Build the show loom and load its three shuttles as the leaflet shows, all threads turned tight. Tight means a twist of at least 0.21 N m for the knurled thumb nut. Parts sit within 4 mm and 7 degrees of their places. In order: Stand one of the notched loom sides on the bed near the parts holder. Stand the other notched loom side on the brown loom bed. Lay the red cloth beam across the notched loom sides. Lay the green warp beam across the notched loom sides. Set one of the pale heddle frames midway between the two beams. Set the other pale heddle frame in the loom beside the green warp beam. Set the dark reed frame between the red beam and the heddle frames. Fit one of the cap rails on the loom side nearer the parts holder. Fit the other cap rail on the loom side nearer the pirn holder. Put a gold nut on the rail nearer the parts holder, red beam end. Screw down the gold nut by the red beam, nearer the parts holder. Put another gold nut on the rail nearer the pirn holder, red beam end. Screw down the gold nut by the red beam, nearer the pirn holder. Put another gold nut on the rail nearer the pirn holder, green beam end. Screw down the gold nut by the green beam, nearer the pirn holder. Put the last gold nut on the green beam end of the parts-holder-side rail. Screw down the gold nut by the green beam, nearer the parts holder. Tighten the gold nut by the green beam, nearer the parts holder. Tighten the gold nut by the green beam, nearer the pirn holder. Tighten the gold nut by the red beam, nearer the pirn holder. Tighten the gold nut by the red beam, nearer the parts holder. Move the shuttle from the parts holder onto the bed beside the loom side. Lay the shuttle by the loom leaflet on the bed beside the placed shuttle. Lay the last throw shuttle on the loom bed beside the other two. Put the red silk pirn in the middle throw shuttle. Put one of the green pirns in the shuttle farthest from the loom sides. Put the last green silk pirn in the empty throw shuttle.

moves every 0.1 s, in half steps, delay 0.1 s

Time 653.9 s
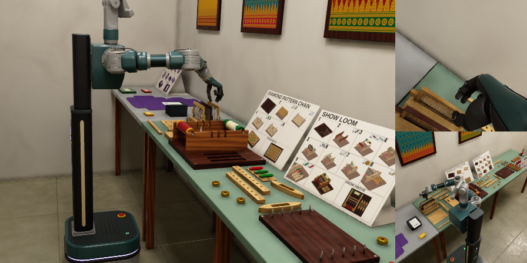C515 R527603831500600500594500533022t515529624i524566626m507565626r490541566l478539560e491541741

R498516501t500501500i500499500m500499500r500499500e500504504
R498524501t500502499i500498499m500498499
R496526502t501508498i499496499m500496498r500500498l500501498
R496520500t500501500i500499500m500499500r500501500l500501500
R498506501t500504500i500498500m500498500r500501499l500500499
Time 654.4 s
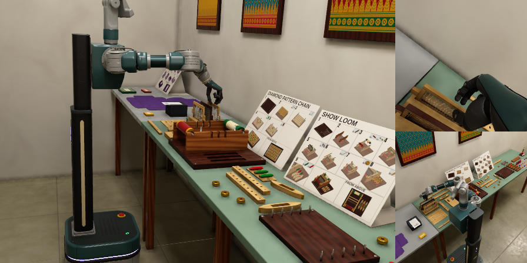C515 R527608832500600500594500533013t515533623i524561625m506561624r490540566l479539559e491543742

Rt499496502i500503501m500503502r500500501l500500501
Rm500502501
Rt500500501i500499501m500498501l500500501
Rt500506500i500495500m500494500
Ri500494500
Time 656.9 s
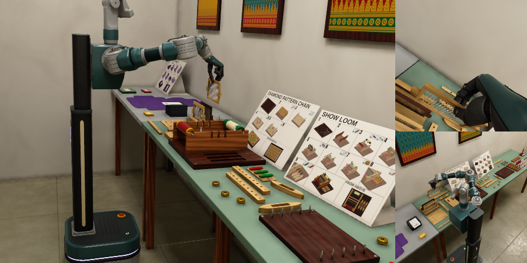C515 R525571800500600501595500532004t515537624i524556625m507556625r490543556l478542551e486525712

R488496387
R488498387
R490498387
R490496387
R490496387e433522411
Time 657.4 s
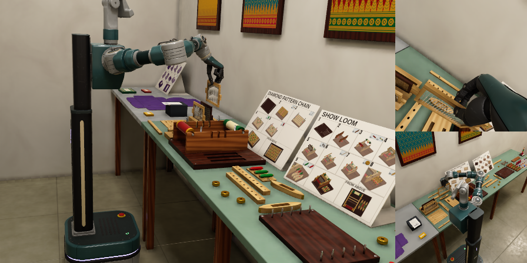C515 R523570770500600501595500532004t515537624i524556625m507556625r490543556l478542551e475529685

R490496387e426522415
R488496387
R488496387
R490496387
R490496387
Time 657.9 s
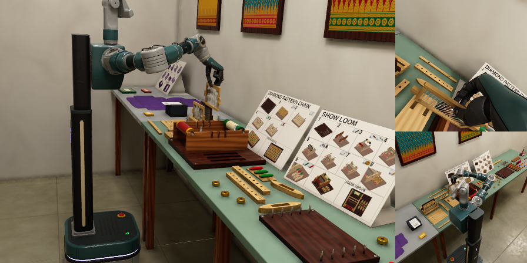C515 R521569741500600501595500532004t515537624i524556625m507556625r490543556l478542551e456536665

R490496387
R490498387
R491502388
R490508397
R492526421
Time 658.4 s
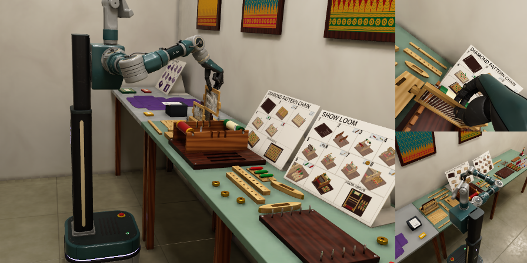C515 R519569711500600501595500532004t515537624i524556625m507556625r490543556l478542551e437545653

R493544449
R496548476
R497540493
R496522502
R496506502499500498500
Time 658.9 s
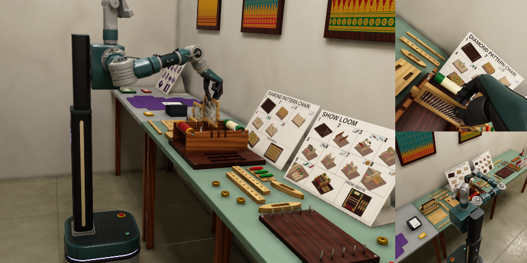C515 R519580701499600500595501533004t515537624i524556625m507556625r490543556l478542551e428549650

hold
hold
R499500503
R500502504499498498500
R500508504498498496500
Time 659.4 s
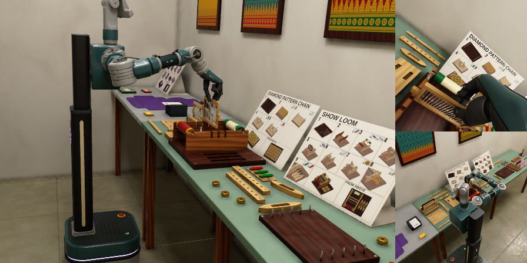C515 R519580701500600500595500533004t515537624i524556625m507556625r490543556l478542551e427549650

R497512503
R496516502
R496520502
R498528501
R498534501
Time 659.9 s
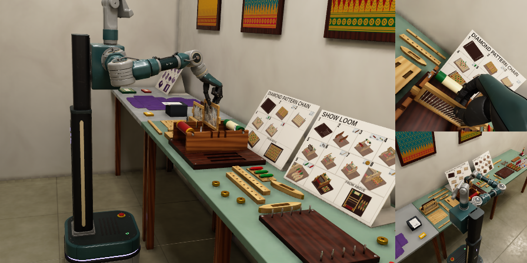C515 R519584702501600499594499533004t515537624i524556625m507556625r490543556l478542551e426549650

R496534502
R496526502
R496514502
hold
hold
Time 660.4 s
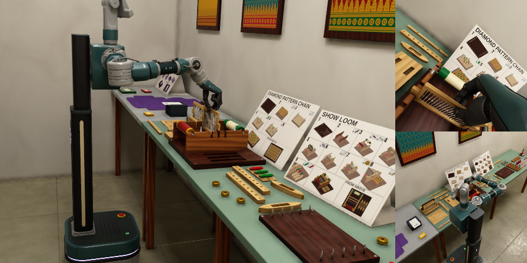C515 R519591702501600500594499533004t515537624i524556625m507556625r490543556l478542551e425549650

hold
R499500503
R499504503
R496510502498502501500
R496510502
R496510502
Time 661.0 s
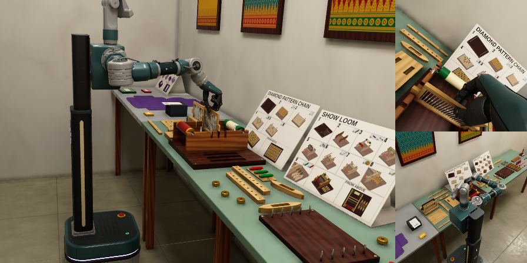C515 R519592702501600499594499533004t515537624i524556625m507556625r490543556l478542551e426549650

R499508503
R498510501
R498510501
R496510502e496508500
R496510502
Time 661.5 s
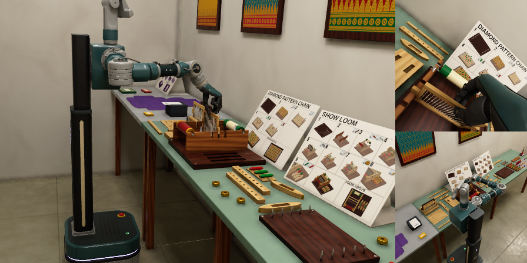C515 R519595702501600499595499533004t515537624i524556625m507556625r490543556l478542551e426549650

R496508502t502511497
R498508501
R498510501
R498510501
R496510502
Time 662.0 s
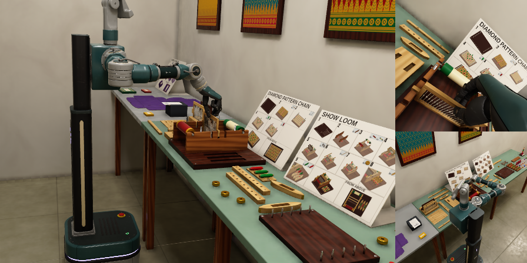C515 R519598702501600499595499533004t515538625i524556625m507556625r490543556l478542551e425550650

R497508503
R497506503
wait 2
Rt501506498i499497499m500497499
Rt500499500i500499500m500499500
Ri500501500m500501500
Rt500499500i500502500m500502500
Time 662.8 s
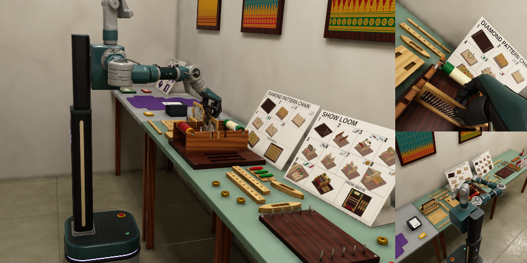C515 R519600702501600499595499533005t515537625i524556625m507556626r490543556l478542551e426550650

Rt500499500i500503500m500503500
Rt500498500i500503500m500503500
Rt500495500i500505500m500505500r500498504l500499503
hold
Ri500502500r500498507l501498506
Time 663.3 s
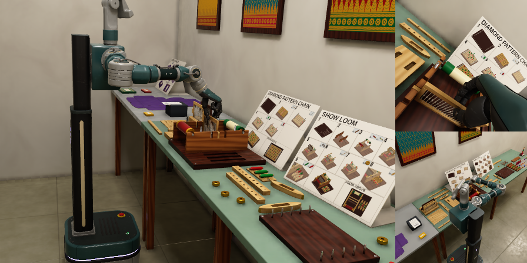C515 R519600702501600499595499533012t515533625i524560625m507561626r490543556l478541551e426550650

Rr500500504l501499504
Rr500500504l500500503
Rl500500502
R498488501r500500502l501499502
R498474501r500500502l501499502
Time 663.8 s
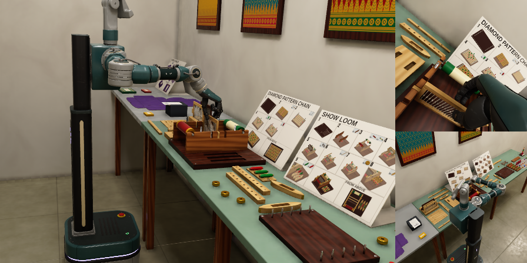C515 R519600702501600499595499533018t515531625i524562625m507563626r490541564l478540557e426550650

R497462512
R494458535r500499501
R492466567
R489484594
R487500610
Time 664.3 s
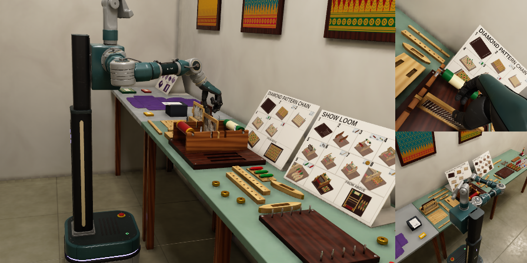C515 R518592708501600499595499532018t515530625i524562625m507563626r490540566l479539559e429549650

R486506617e570480526
R486506617e575474533
R487506615e579474542
R486508613e582478549
R487506615e587478560
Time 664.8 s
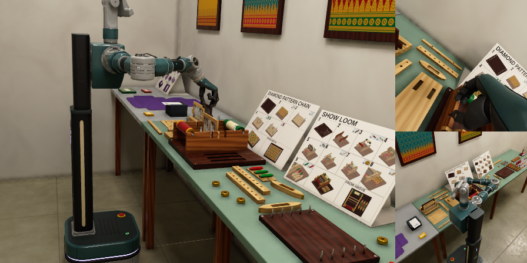C515 R515593737501600499595500533018t515530625i524562625m507563626r490540566l479539559e448543658

R487504615e587480569
R485504616e583480575
R487506615e579482581
R487504615e576484594
R485506616e569488599
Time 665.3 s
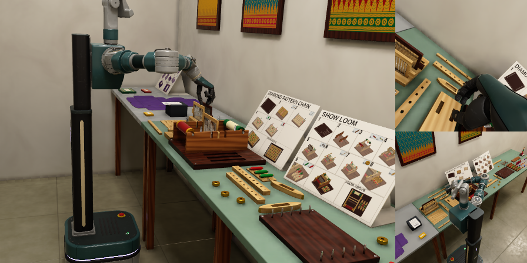C515 R512595766501600499595499533018t515530625i524562625m507563626r490540566l479539559e470538677

R484506614e561494600
R486504613e553496601
R487504615501500502500e545498605
R487506615e537500610
R487506615e529502612
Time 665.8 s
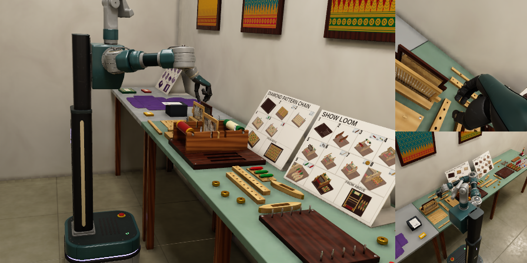C515 R509597795500600499595500533018t515530625i524562625m507563626r490540566l479539559e486536705

R486506609e520504607
R486504602e513506599
R489508579e506512580
R493516549e503514547
R496518521e501510522
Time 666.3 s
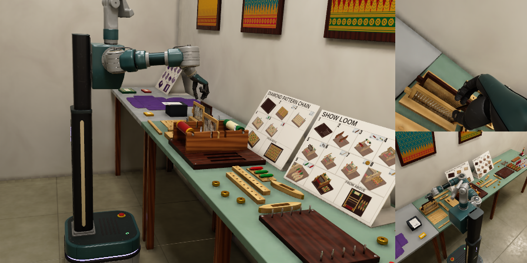C515 R506599822500600498595501533018t515530625i524562625m507563626r490540566l479539559e491537731

R497510508
hold
hold
hold
R498508501502498499500
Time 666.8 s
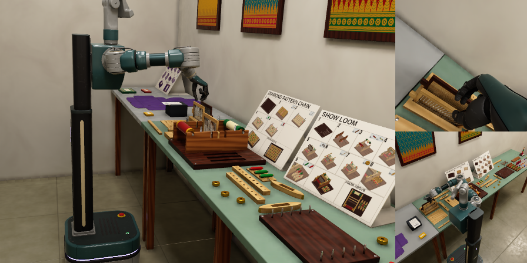C515 R506601824500600499595501533018t515530625i524562625m507563626r490540566l479539559e491538734

R497518499
R497528499
R496530502
R496528502
R496522502
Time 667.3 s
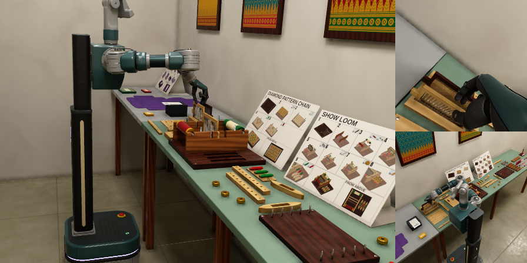C515 R506607824500600500594500533018t515530625i524562625m507563626r490540566l479539559e491541734

hold
hold
hold
Rt500504500i500497500m499496500
R498500501t500507500i500495500m499494500
Ri500495500m500494500
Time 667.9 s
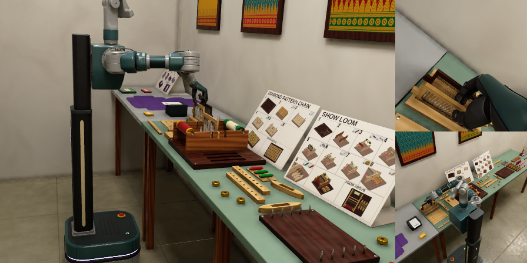C515 R506609824500600500594500533014t515532625i524561625m506561626r490540566l479539559e491543734

Rt500506500i500495500m500494500
Rt500506500i500495500m500494500
Rt500503499i500498500m500498499
Rt501507497i499498499m500497498
Rt501512495i499497498m500496497r500500497l500501498
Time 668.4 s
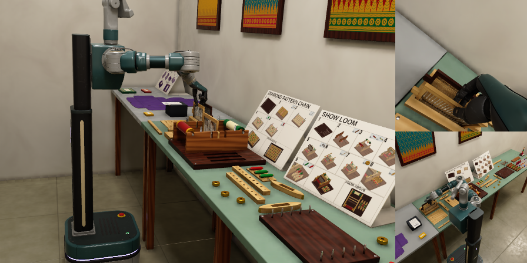C515 R506609824500600500594500533005t515536626i524556626m506556626r490540566l479539559e491543734

R498496501t501513496i499496498m499495497l501500497
R496482502t501512496i499495498m499494497r500500497l501501497
R496462500r500500497l501501497
R498438496r500500497e498464486
R500418489e496454480
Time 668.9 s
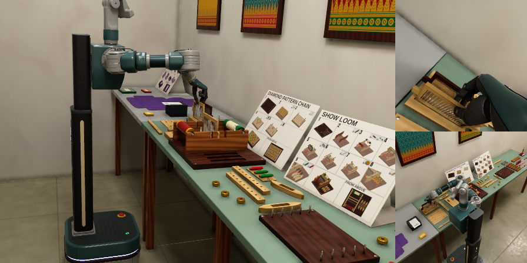C515 R506604824500600500594500533004t515538625i524557625m506556626r490540562l479540555e491541734

R502412471r500500497l500500498e494454461
R505420447500500500500e491460439
R512436423e487472416
R515454404r500501498l500501498e482484399
R515468395e475494389
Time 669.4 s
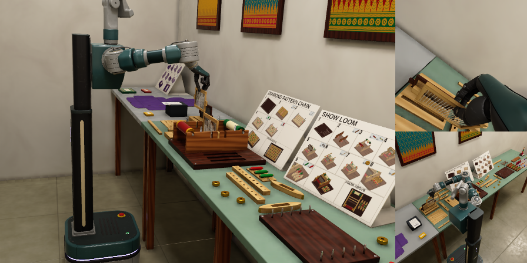C515 R508585811500600500594500533004t515538625i524557625m506556626r490540558l479540553e489530722

R515474393e468498392
R515476393r499501499l500501499e460502389
R516474391e454508394
R516474391e447508399
R516474391r500502499
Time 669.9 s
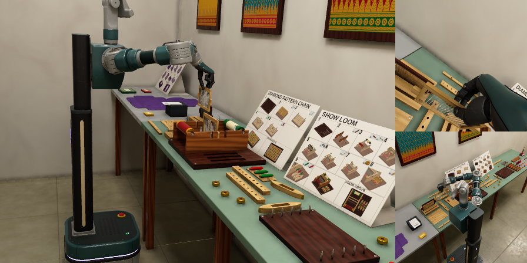C515 R513578783500600500594499533004t515538624i524557625m506556626r490542556l478542551e480530694

R515474393
R516474392
R516474392
R516476391
R516474391
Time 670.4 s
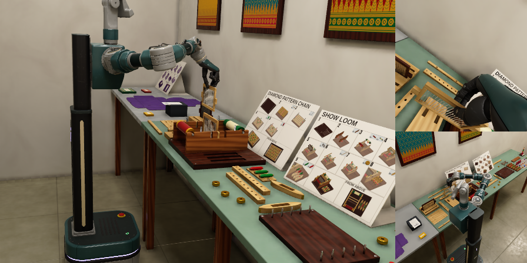C515 R518572755500600500594500533004t515538624i524557625m506556626r490543556l478542551e464534672

R516474391
R516474392
R516474392
R515476393
R515484393
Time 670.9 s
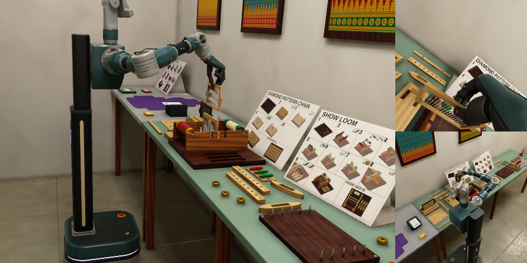C515 R523566726500600500594500533004t515538624i524557625m506556626r490543556l478542551e448540659

R512504403t500510497
R510528417
R507552445
R503564468
R500558489
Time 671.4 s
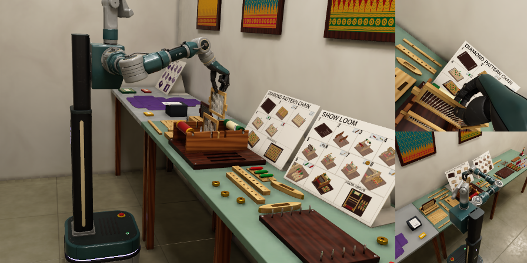C515 R526572705500600500594500533004t515538625i524556625m506556626r490543556l478542551e437545653

R498542496
R496522502
hold
R497498503
hold
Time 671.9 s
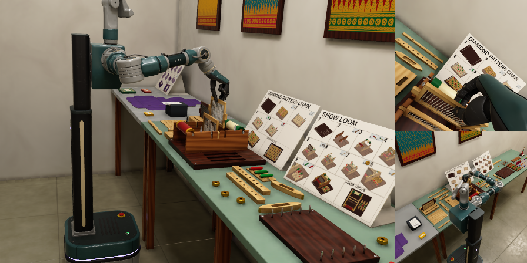C515 R526580704500600500594500533004t515538625i524556625m506556626r490543556l478542551e435546652

hold
R497500503502498499500
R497502503501498497500
R496504502501498497500
R496508502500500496500
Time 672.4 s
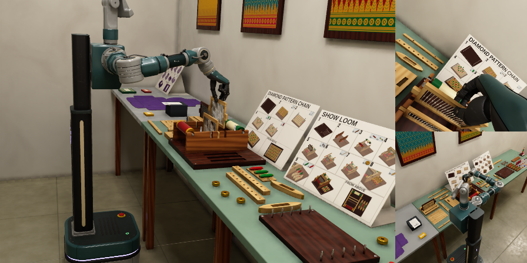C515 R526580705501600501594499534004t515538625i524556625m506556626r490543556l478542551e434546652

R496514502501500497500
R496520502
R498528501
R498536501
R498536501
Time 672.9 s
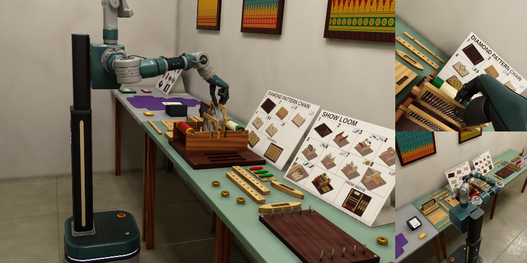C515 R526586705502600501594498534004t515538625i524556625m506556626r490543556l478542551e433547652

R496528502
R496516502
hold
hold
hold
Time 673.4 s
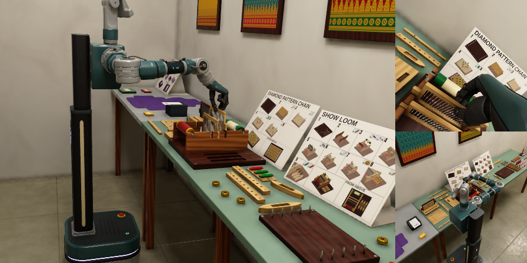C515 R526591704502600501594497534004t515538625i524556625m506556626r490543556l478542551e432547651

R497500503
R497504503
R496508502
R498510501498500501500
R498510501
R497510503
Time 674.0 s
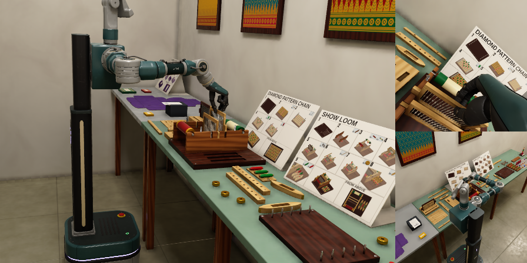C515 R526593704502600501594498534004t515538625i524556625m506556626r490543556l478542551e432547651

R496510502
R496510502
R498510501
R498510501
R498510501
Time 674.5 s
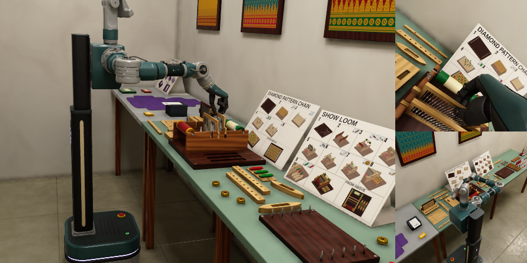C515 R526596705502600501594498534004t515538625i524556625m506556626r490543556l478542551e432547652

R496508502
R496508502
R496508502
R498510501t501511497i498494498
R499508503
